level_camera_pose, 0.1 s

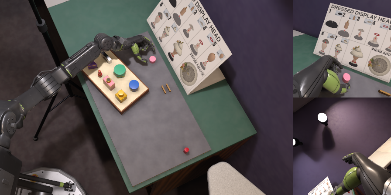R -113 1076 -39, 31 3 95, 92 -28 -28, 96, tips 15 -12 123, 21 106 124, 4 106 125, -13 107 122, -28 104 102. L 59 1438 764, 65 64 -40, -53 0 -85, 33, tips 16 -13 124, 15 -79 126, 6 -44 74, -10 -41 66, -22 -39 60. Base. Camera 1486, 3 93 36, 100 -3 0
R472769240531503595592472472096t500500500i500500500m500500500r500500500l500500500 L515860441565564460447500415033t500500500i500500500m500500500r500500500l500500500 B500500500

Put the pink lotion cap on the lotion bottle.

R472769240531503595592472471096 L516862440565564460448500415028t499497500i499505500
